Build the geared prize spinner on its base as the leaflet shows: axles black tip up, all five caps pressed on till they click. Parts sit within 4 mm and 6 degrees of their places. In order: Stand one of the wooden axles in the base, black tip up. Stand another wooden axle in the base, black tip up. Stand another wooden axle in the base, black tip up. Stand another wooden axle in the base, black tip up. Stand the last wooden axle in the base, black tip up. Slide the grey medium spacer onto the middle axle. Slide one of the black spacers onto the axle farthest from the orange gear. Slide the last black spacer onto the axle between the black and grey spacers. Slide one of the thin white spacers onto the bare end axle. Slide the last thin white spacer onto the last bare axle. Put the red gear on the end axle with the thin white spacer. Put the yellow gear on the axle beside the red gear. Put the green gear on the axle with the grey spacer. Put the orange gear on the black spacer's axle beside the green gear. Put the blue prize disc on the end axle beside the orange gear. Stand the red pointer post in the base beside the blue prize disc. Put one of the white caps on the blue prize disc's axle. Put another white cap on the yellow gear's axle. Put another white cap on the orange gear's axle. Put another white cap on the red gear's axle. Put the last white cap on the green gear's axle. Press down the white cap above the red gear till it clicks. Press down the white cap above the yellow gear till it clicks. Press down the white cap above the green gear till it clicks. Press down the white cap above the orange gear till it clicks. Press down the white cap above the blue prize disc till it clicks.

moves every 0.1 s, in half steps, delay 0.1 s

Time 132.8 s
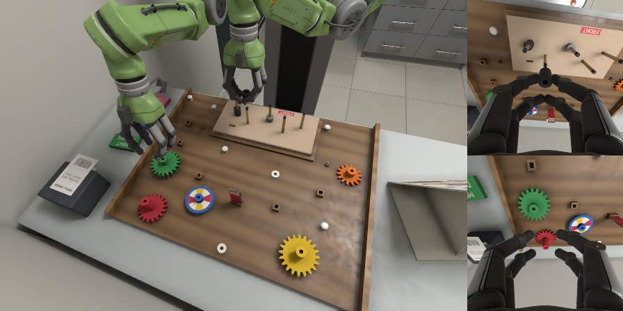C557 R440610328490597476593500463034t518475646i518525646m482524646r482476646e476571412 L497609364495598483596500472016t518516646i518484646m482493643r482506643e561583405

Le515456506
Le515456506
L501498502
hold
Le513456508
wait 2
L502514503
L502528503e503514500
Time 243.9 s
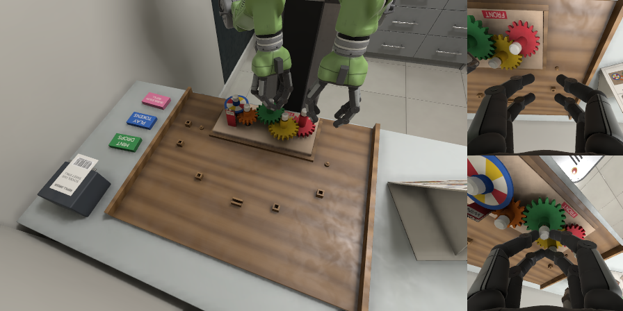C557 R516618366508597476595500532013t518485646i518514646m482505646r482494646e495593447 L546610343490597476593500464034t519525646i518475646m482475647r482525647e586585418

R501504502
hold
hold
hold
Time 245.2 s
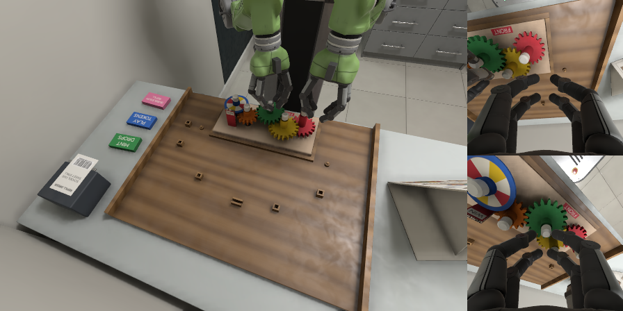C557 R515617366508597476595500531027t518477647i518520646m482513646r482485646e495593448 L541611349488597481583500444015t519514646i518484646m482486647r482514647e586584418

R399454499500526500500t500499500r500493500 L467516540506556495500t500496500i500504500m500504500
R378464497500534500500t500501500i500501500m500504500 L474514532505542496500i500504500
R370478498500540500500e490478497 L481512524503526498500t500499500i500501500m500502499r500498499
R368488497500544500500e490480497 L489508516502512499500t500496498i500506498m500507497r500493497e500510500
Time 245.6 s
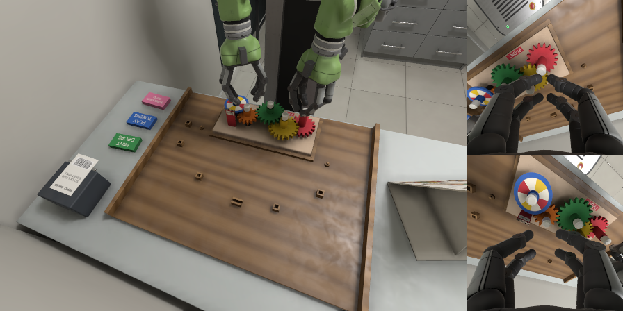C557 R494609365504597474599499511035t518474647i518525646m482525646r482475646e493588447 L535614356486598489558500419006t519510646i518488646m482490647r482510647e587583419

R369492499500546503500 Lt500499500i500501500m500501500r500499500e498510497
R369498499500544503500 Lt500498499i500503499m500502499r500498499
R368500497500542503500 Lt500496499i500506498m500506498r500494498
R374506500500534503500 L501500502t500501501i500500501m500498501r500502501
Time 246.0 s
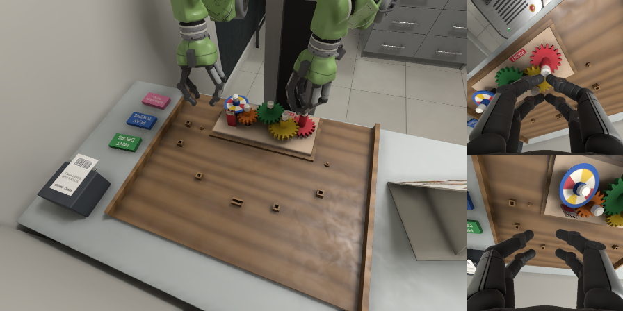C557 R466608365496597475598499481034t518475647i518525646m482525646r482475646e491585445 L534615358486599490555500417001t519508646i518491645m482493646r482507646e587584419

R387508500500526503500
R416510501500518503500
R446510501500510503500
R473506501500504503500
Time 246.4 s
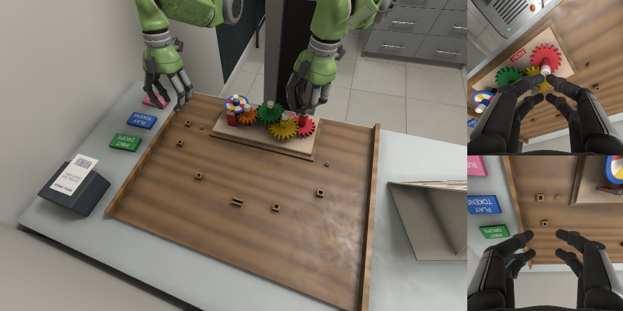C557 R446610365492597476594499465034t518475647i518525646m482525646r482475646e485585439 L534615358486599490556500417002t519509647i518491646m482491647r482509647e587584419

hold
hold
hold
hold
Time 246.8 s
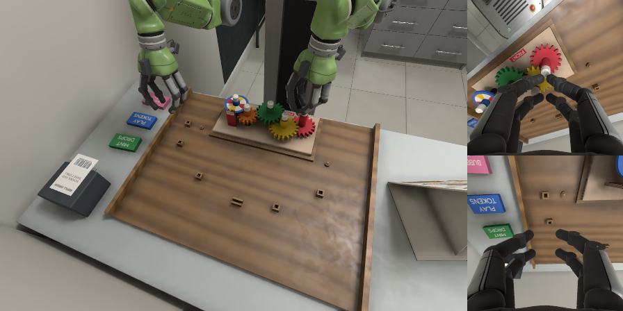C557 R443610364491597476593500464034t518475647i518525646m482525646r482475646e484585438 L534615358486599490556500417002t519509647i518491647m482491647r482509647e587584419

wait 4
R504498502
hold
hold
hold
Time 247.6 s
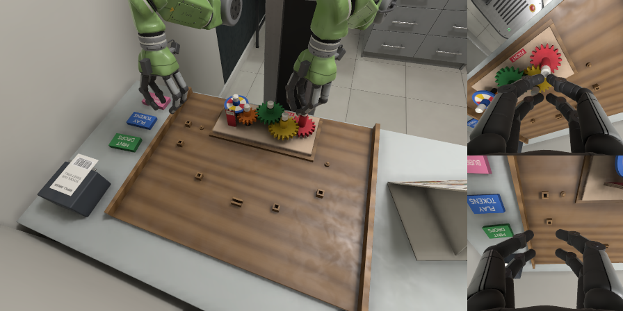C557 R444610364491597476593500464034t518475647i518525646m482525646r482475646e484585438 L534615358486599490556500417002t519509647i518491647m482491647r482509647e587584419

L501508502
L502518503
L504524502
L504526502
L504528505t500501500
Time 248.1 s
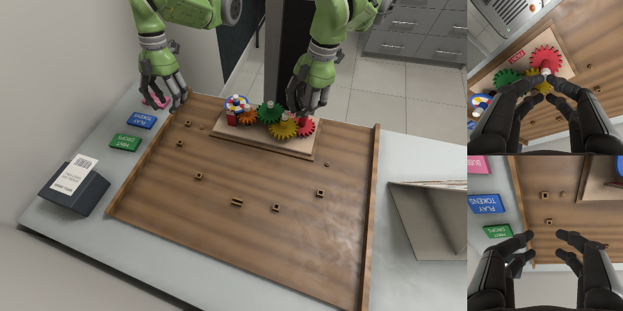C557 R444610364491597476593500464034t518475647i518525646m482525646r482475646e484585438 L534618358486598490556500417003t518509646i518490647m482491647r482509647e587585419

L504532505
L505530504i500502500
R500500497 L504526502i500503499m500502499r500498499
L503514500t500498500i500509497m500509496r500491496
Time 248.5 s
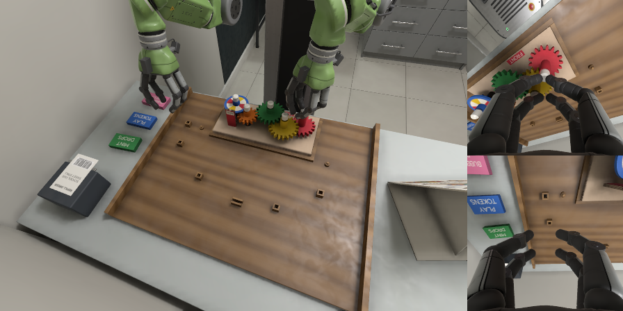C557 R444610365491597476593500464034t518475647i518525646m482525646r482475646e484585438 L534619358486598490556499417004t518508645i518488646m482491647r482509647e588586420

L502500499
L502486499
L496474498
L466474495
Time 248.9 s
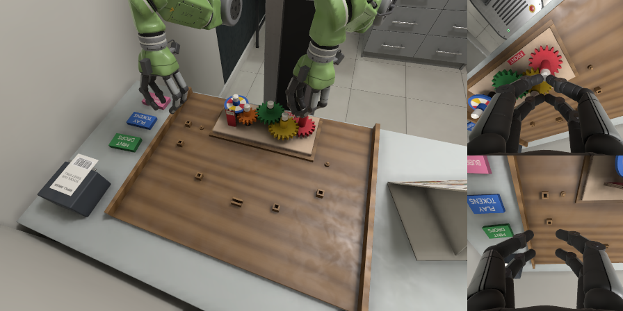C557 R444610364491597476593500464034t518475647i518525646m482525646r482475646e484586438 L534618358486599491556500417001t518508645i518491645m482494645r482506645e587585419

L438482491t500502501i500497502m500497501r500503501
L430494490
L443500491t500502501
L469502496
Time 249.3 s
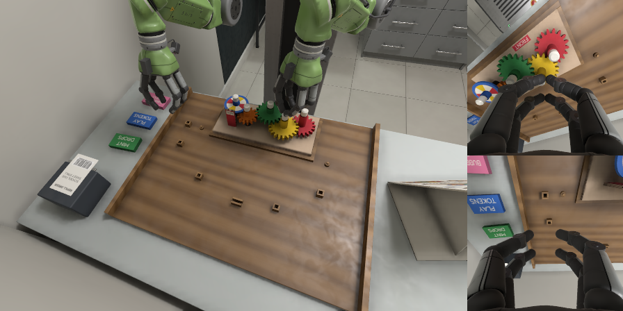C557 R444610364490597476593500464034t518475647i518525646m482525646r482475646e484585438 L524615356486599491556500417000t518508646i518492646m482492646r482508646e581584413

hold
hold
hold
hold
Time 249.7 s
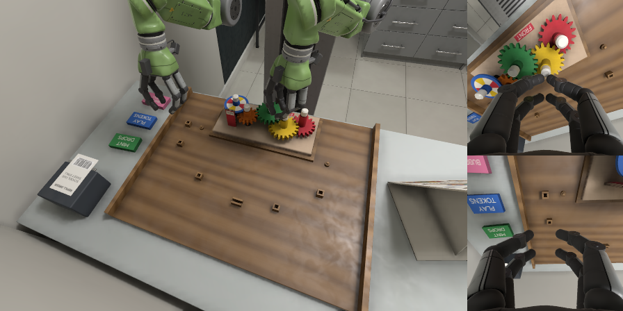C557 R444610364491597476593500464034t518475647i518525646m482525646r482475646e484585438 L520615355486599490556500417003t518509646i518491647m482491646r482509646e579584411

L500500500
hold
hold
L501508502
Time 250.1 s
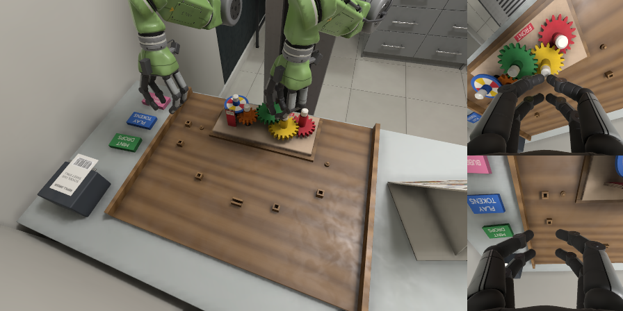C557 R443610364491597476593500464034t518475647i518525646m482525646r482475646e484585438 L520615355486599490556500417003t518509646i518491647m482491646r482509646e579585411

L501518502
L502526503
L504526502
L504528502
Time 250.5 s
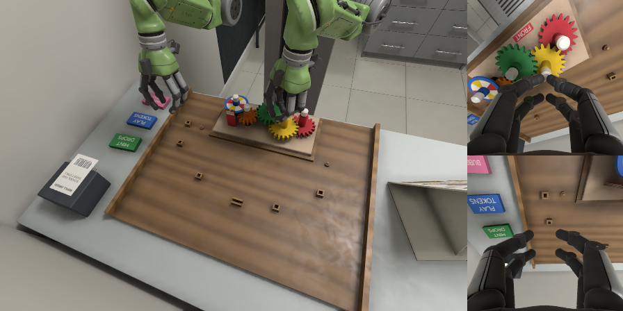C557 R444610364491597476593500464034t518475647i518525646m482525646r482475646e484585438 L520618355486598490556500417003t518509646i518490647m482491646r482509646e579586411

L504532502
L504532502t501499500i500506498m500504498r500495498
L505528504t501497500i500510497m500507497r500492497
L504514502
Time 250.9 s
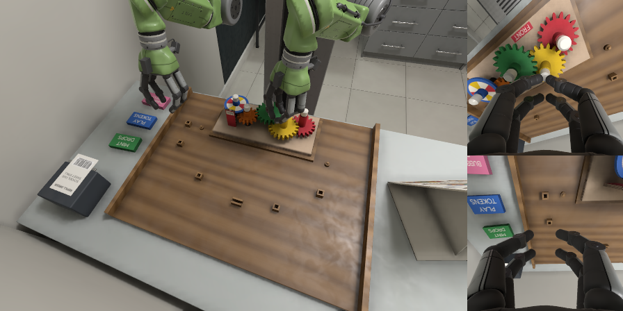C557 R444610365491597476593500464034t518475647i518525646m482525646r482475646e484585438 L520619355485598490556499417003t518508644i518489646m482492646r482508646e579587411

L503500500
L502486499
L498476507t500497499m500506498
L481476532
